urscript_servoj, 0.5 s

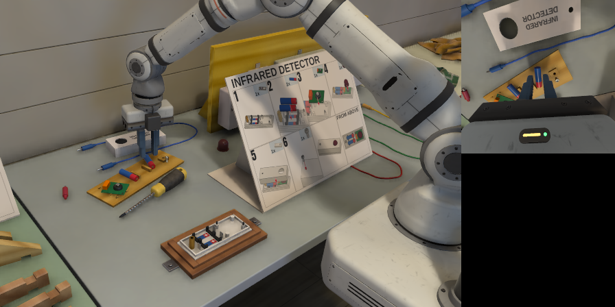R joints -22 51 79 1 50 36, 658 242 42, 0 1 -100, -24 -97 -1, 20. Torso joints 502. Base. Camera -181 774 631, 62 -60 -51, -66 -74 6
servoj([-0.3812, 0.8952, 1.3710, 0.0128, 0.8696, 0.6197])
rq_move(210)
set_torso([0.502])
set_base([0.000, 0.000, 0.0000])

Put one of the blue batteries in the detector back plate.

servoj([-0.3842, 0.9259, 1.3670, 0.0026, 0.8464, 0.6379])
set_base([0.000, 0.000, 0.0001])
